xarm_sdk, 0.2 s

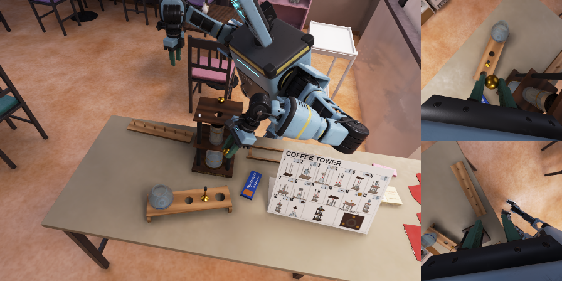R 446 -199 388, -1 -1 -100, -82 -58 1, 42. L 510 343 323, 42 -10 -90, -24 -97 -1, 28. Base. Camera 881 766 993, -38 -55 -74, -85 52 5
right.set_servo_cartesian([445.7, -199.2, 388.3, 179.3, 0.0, -54.7])
right.set_gripper_position(324)
left.set_servo_cartesian([510.2, 342.8, 323.2, -179.5, -25.4, -14.3])
left.set_gripper_position(217)
base.move(0.0, 0.0, 0.0)

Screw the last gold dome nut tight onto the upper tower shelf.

right.set_servo_cartesian([445.8, -199.2, 388.6, 179.3, 0.0, -54.7])
left.set_servo_cartesian([515.2, 301.0, 353.2, -179.5, -25.4, -13.3])
left.set_gripper_position(171)
base.move(0.1, -0.1, 0.0)
